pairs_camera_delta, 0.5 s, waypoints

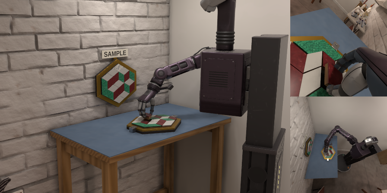R 10 84 1678, 0 98 21, -73 14 -67, 32, tips 13 17 105, 20 61 106, 6 61 105, -8 34 50, -18 34 45. Base. Camera 494, 0 -98 -21

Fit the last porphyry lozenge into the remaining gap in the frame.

position x=+1 y=+15 z=+4 rotation rx=+0.0 ry=+0.1 rz=-0.1 grip=-15 thumb thumb_x=+0 thumb_y=+6 thumb_z=-1 index index_x=+0 index_y=-3 index_z=+0 middle middle_x=+0 middle_y=-2 middle_z=+0 ring ring_x=+0 ring_y=+0 ring_z=+0 little little_x=+0 little_y=+0 little_z=+0 | base forward=+0 left=+0 turn_left=+0.0
